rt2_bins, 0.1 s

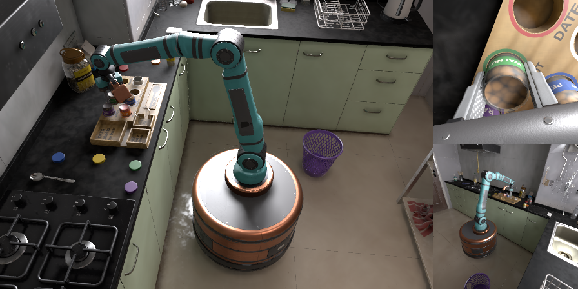R 88 684 876, 0 0 -100, 66 -75 0, 46. Base. Camera -1121 21 1953, 68 9 -73, 15 -99 2

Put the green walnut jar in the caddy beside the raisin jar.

0 128 128 128 128 128 130 112 128 128 128
